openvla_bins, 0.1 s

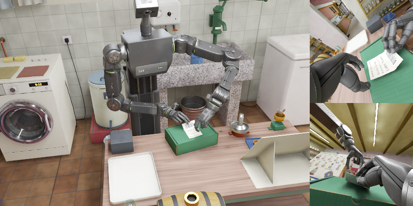R 183 107 1539, 75 62 -23, -3 -32 -95, 0, tips 13 35 104, 20 44 105, 5 44 105, -8 35 48, -18 35 43. L 248 131 1452, 4 85 53, 86 -30 41, 40, tips 13 -13 104, 20 -66 105, 5 -66 105, -9 -34 55, -18 -33 50. Base. Camera 1004, -4 -85 -52

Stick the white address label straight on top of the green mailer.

128 128 128 128 128 128 0 128 128 128 128 128 128 128 128 128 128 128 128 128 128 128 128 128 128 128 128 128 128 128 128 128 128 128 128 128 128 128 128 128 128 128 128 128 128 128 128
